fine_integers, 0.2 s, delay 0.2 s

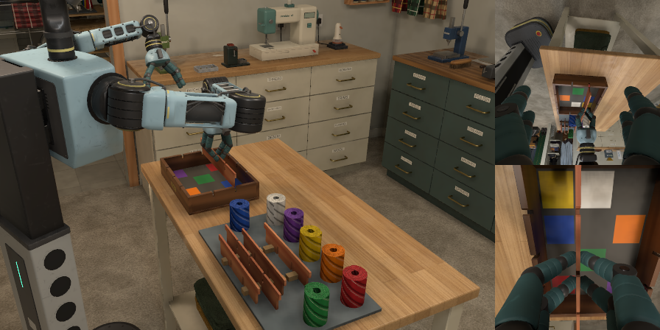R 467 -96 104, -1 2 -100, -92 38 1, 0, tips 19 -7 130, 19 8 131, -19 8 131, -19 -7 130. L 533 236 250, -14 -46 -88, 95 -31 0, 112, tips 19 66 131, 19 -66 131, -19 -66 131, -19 66 131. Base. Camera -504 -1116 748, 66 61 -44, 67 -74 0
46655,-9610,10444,-17400,26092,319,0,1858,-666,13035,1857,819,13051,-1857,793,13060,-1857,-695,13041,53275,23559,24999,22534,16392,-5724,11170,1857,6611,13104,1857,-6611,13102,-1857,-6610,13103,-1857,6615,13101,0,0,0

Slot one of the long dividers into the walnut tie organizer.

46654,-9634,6839,-17394,26066,416,0,1858,958,12134,1857,-1862,11366,-1857,-1896,11351,-1857,1797,11437,53279,23574,24990,22546,16368,-5720,11170,1857,6611,13104,1857,-6611,13103,-1857,-6610,13103,-1857,6615,13101,-12,-3,0
